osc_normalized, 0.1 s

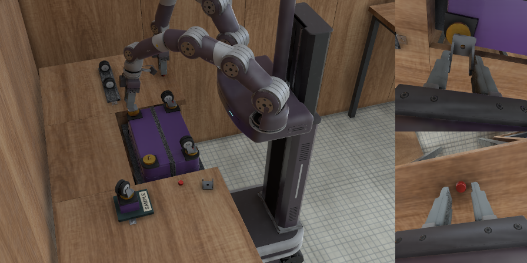R 290 -472 34, 0 -1 -100, -1 100 -1, 34. L 489 -185 106, 19 0 -98, -2 100 0, 37. Base. Camera 643 1355 1273, -20 -72 -66, -96 28 -1

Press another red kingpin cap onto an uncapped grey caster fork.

[-0.001, -0.003, -0.027, 0.004, 0.003, 0.000, 0.28, -0.004, -0.013, -0.020, 0.000, 0.000, 0.000, 1.00, 0.000, 0.000, 0.000]
